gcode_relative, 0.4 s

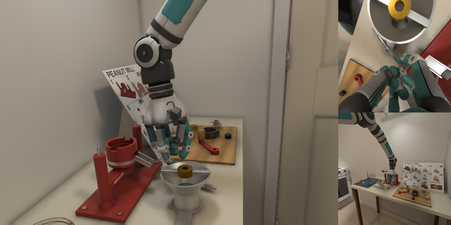R 577 -259 61, -13 13 -98, 70 -69 -18, 18, tips 0 30 95, 22 -7 147, -2 -7 128, 6 -12 112, -21 -7 146. Base. Camera 624 274 320, -7 -96 -27, -99 9 -6

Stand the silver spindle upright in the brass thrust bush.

G91 G1 X-2.2 Y2.1 Z-26.8 A0.0 B0.0 C0.0 S26.7
M100 (ring) 0.0 0.9 1.0
